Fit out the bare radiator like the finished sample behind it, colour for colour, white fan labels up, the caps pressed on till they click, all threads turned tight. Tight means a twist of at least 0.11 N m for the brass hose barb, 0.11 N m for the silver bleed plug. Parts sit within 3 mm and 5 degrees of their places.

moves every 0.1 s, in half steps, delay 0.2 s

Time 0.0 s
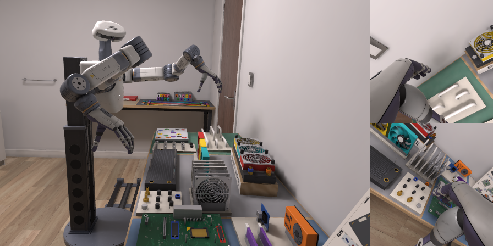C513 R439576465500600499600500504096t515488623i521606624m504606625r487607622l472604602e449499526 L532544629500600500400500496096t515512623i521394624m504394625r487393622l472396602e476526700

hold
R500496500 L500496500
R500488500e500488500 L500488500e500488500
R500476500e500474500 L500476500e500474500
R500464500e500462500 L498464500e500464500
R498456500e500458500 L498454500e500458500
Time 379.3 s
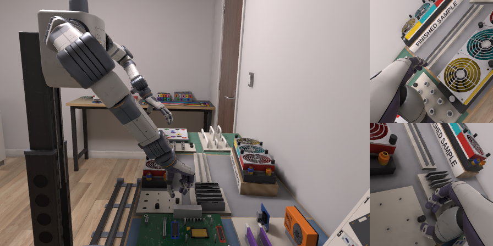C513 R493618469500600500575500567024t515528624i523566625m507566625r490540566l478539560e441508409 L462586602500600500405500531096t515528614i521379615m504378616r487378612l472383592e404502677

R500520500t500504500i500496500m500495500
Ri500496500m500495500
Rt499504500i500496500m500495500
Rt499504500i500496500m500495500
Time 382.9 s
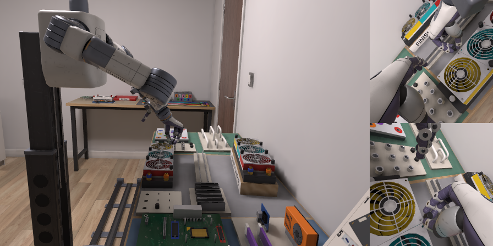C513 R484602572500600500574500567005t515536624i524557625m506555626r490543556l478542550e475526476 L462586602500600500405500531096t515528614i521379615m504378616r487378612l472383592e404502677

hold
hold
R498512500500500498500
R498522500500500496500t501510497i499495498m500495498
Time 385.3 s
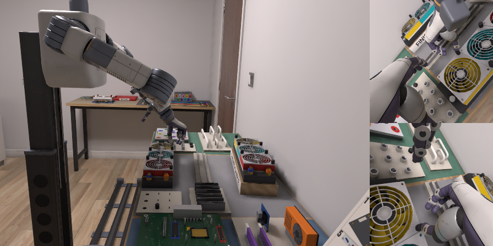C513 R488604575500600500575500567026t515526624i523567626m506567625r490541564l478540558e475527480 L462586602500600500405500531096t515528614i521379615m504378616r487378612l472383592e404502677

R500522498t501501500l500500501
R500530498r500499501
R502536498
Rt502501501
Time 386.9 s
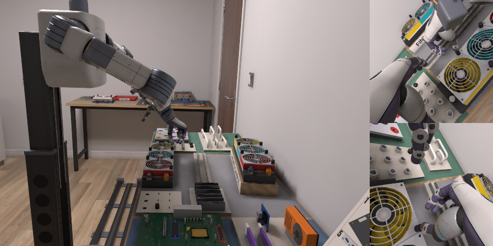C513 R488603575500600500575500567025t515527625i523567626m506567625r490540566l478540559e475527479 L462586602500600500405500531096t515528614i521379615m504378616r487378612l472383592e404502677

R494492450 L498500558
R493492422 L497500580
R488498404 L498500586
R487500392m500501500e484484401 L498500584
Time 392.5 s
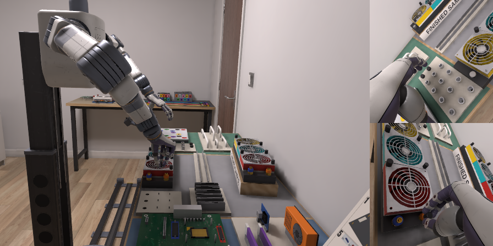C513 R475603509500600499555501584005t515536625i525555626m506556625r490542556l478542551e453512419 L461586627500600500405500531096t515528614i521379615m504378616r487378612l472383592e390486678

R493494608500484500500
R489494611500484500500t503513496i497493497r499501500
R487494611500484500500
R487494607500484500500t504513496i498492497e548512594
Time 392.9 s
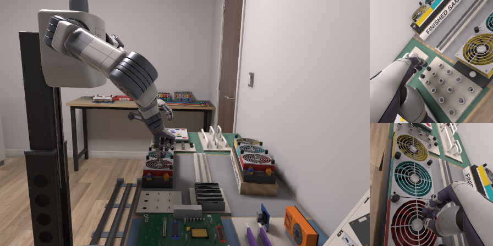C513 R473602533500600499545501589005t515536625i525555626m506556625r490542556l478542551e466517437 L461586627500600500405500531096t515528614i521379615m504378616r487378612l472383592e390486678

R485494607500484498500e542510598
R481496607502484500500e534510599
R476494605502486500500e526508601
R472494605500486500500t502514496i497491497
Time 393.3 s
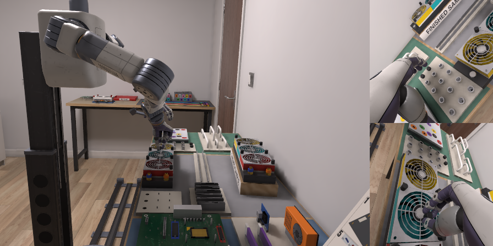C513 R469601559500600500532500595004t516536625i525555626m506556625r490543556l478542551e475520458 L461586627500600500405500531096t515528614i521379615m504378616r487378612l472383592e390486678

R470494605500484500500m500495498
R468494605502484500500
R468494603502486500500
R470496601500486500500e488516593
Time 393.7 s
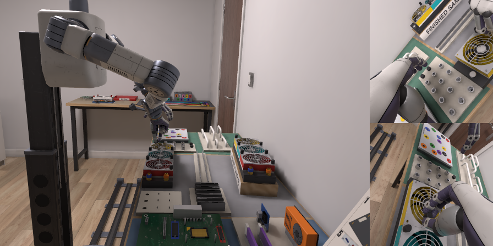C513 R463600578500600500523501597004t516536625i524556626m506556625r490543556l478542551e478521480 L461586627500600500405500531096t515528614i521379615m504378616r487378612l472383592e390486678

R477506579500488500500e477534567
R482514555502492500500e474542541
R491512526502496498500e483528519
Re494512506
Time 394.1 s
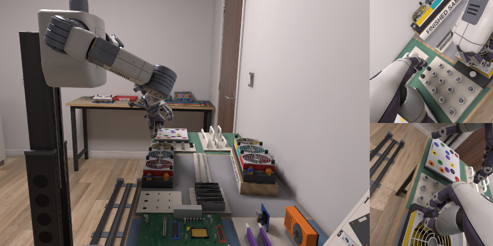C513 R458601596499600499514501599005t516536625i524556626m506556625r490543556l478542551e474526495 L461586627500600500405500531096t515528614i521379615m504378616r487378612l472383592e390486678

hold
hold
R500510500e494512496
R500520498e488524495
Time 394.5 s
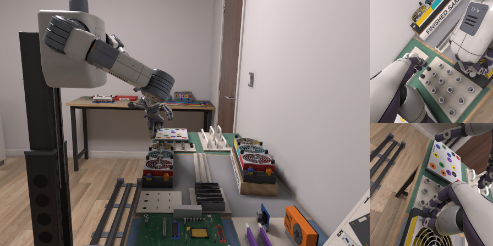C513 R458602597500600500514500599005t516536625i524556626m506556625r490543556l478542551e473528496 L461586627500600500405500531096t515528614i521379615m504378616r487378612l472383592e390486678

R500522498e486526493
R502518498e486524495
R500516498e486524495 L500500500
R500514500e488522497
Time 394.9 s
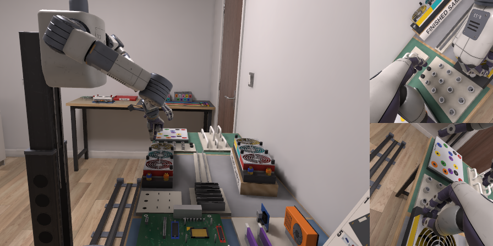C513 R458606597500600500514500599005t516536625i524556626m506556625r490543556l478542551e470533495 L461586627500600500405500531096t515528614i521379615m504378616r487378612l472383592e390486678

R500510500e492512498
Re498504498
hold
hold
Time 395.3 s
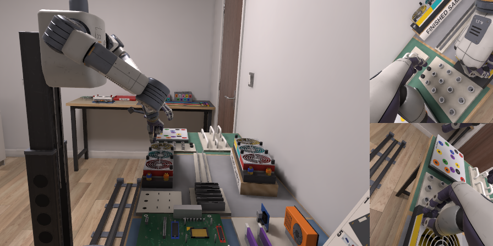C513 R457608597500600500514500599004t516536625i524556626m506556625r490543556l478542551e469535495 L461586627500600500405500531096t515528614i521379615m504378616r487378612l472383592e390486678

R502498500t501510497i498493497m500496498e496506498
Rt500504499i499497499m500499499e492512494
R500498500t500499500i500501500m500501500e492514494
R500496500t500497500i500503500m500503500e492512494
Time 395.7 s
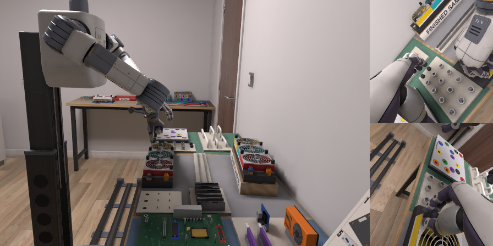C513 R458608597500600500514500599005t516536625i524556626m506556625r490543556l478542551e468537494 L461586627500600500405500531096t515528614i521379615m504378616r487378612l472383592e390486678

R500488502t500495500i500505500m500505500e494510496
R500478506t500490499i501514500m500512500r500498503l500499504e496506498
R503480516t500493499i499509499m500508500r501497504l500499503e490512508
R503486524t500497499i499504499m500504500r500498506l501498506e483518517
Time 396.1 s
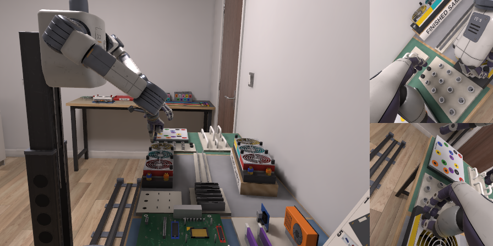C513 R458605597500600500514500599018t516530625i525563626m506563625r490542557l478541552e467539493 L461586627500600500405500531096t515528614i521379615m504378616r487378612l472383592e390486678

R503494524500500502500l501499503e481518519
R505500520r500500502l500500503e485516515
R502508510t499500500i500499500r500500502l500500502e484516509
R500512502r500500502e484518503
